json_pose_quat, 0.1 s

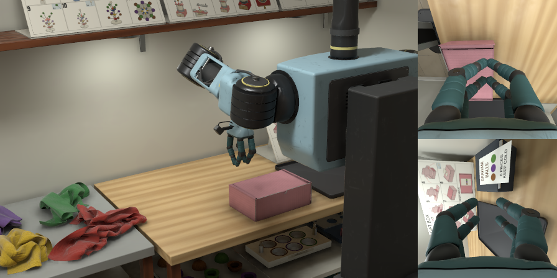R 427 -561 143, 75 -26 -61, -63 1 -78, 30, tips 19 -23 131, 19 23 131, -19 23 131, -19 -23 131. L 503 -14 156, 0 0 -100, 100 -1 0, 0, tips 19 6 132, 19 -6 132, -19 -8 131, -19 5 131. Base. Camera -971 953 827, 82 -47 -32, -51 -86 -3
{"right": {"position": [0.427, -0.561, 0.143], "rotation": [0.219, -0.590, 0.675, -0.385], "gripper": 0.030, "thumb": [0.019, -0.023, 0.131], "index": [0.019, 0.023, 0.131], "middle": [-0.019, 0.023, 0.131], "ring": [-0.019, -0.023, 0.131]}, "left": {"position": [0.503, -0.014, 0.156], "rotation": [0.003, -0.709, -0.705, 0.000], "gripper": 0.000, "thumb": [0.019, 0.006, 0.132], "index": [0.019, -0.006, 0.132], "middle": [-0.019, -0.008, 0.131], "ring": [-0.019, 0.005, 0.131]}, "base": [0.000, 0.000, 0.000]}

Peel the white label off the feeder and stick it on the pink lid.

{"right": {"position": [0.394, -0.628, 0.131], "rotation": [0.235, -0.576, 0.672, -0.402], "thumb": [0.019, -0.023, 0.132]}, "left": {"position": [0.503, -0.015, 0.156], "thumb": [0.019, 0.001, 0.130], "index": [0.019, 0.000, 0.129], "middle": [-0.019, -0.003, 0.129], "ring": [-0.019, 0.000, 0.129]}, "base": [0.000, 0.000, -0.001]}
